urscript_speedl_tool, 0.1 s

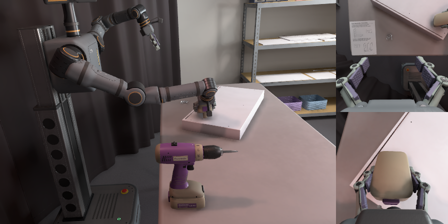R 157 520 1239, -1 73 68, 100 -2 3, 72. L -72 245 1558, 42 91 4, 3 4 -100, 106. Camera 1357, -2 39 92, 100 6 0

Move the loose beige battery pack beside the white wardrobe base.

speedl(in_tool([-0.001, -0.006, 0.011, 0.00, 0.00, 0.00]), a=5) # right
rq_move(0) # right
speedl(in_tool([0.000, 0.000, 0.000, 0.00, 0.00, 0.00]), a=5) # left
rq_move(0) # left
